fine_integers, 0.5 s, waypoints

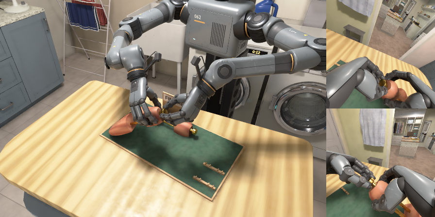R 666 125 165, -18 54 -82, 95 33 1, 48, tips 17 13 124, 26 76 125, 6 79 124, -15 77 121. L 658 164 191, 26 -80 -54, -77 -51 38, 15, tips 17 -26 123, 25 -59 126, 6 -55 124, -13 -41 58. Camera 1146 548 698, -61 -49 -62, -63 78 0
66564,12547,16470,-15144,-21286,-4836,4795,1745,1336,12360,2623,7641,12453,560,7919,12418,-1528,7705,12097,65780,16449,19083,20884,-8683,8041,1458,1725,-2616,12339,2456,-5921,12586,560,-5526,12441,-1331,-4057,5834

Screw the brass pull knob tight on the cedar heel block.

66553,12639,16473,-15133,-21259,-4813,3315,2050,4354,11656,2627,6233,12206,560,6952,12196,-1634,7372,11989,65789,16144,19190,19096,-13681,10338,39,1939,-5418,11342,2257,-3926,11727,560,-4377,11856,-1337,-4201,5642
